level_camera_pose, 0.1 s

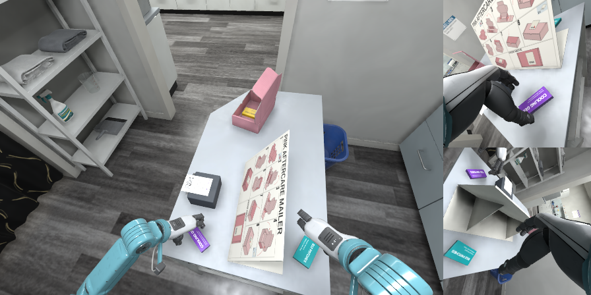R 210 582 132, 30 92 26, -66 1 75, 87, tips 15 -4 125, 21 98 125, 4 97 126. L -164 737 177, 0 100 0, -79 0 -62, 75, tips 15 -1 124, 21 -92 125, 4 -92 125. Base. Camera 833, -6 81 59, 100 8 0
R553646283530592526434501575087t500500500i500500500m500500500 L459684294500600500421500438075t500500500i500500500m500500500 B500500500

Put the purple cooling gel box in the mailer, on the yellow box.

R555659282520596518429502571094t500496500i500503500m500504500 L461688296500600500421500438075t500499500
